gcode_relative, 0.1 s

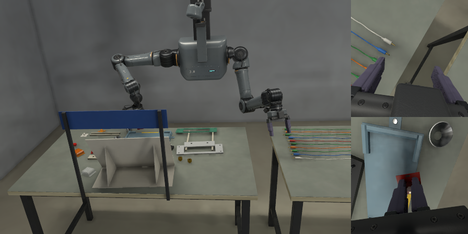R 275 -433 68, 1 0 -100, -94 -34 -1, 13. L 553 435 150, 39 15 -91, 34 -94 0, 94. Base. Camera 2129 104 958, -90 -14 -40, -12 99 -7

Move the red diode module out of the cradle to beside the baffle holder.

T1 G91 G1 X23.7 Y5.9 Z5.9 A0.1 B0.1 C-1.7 S6.3
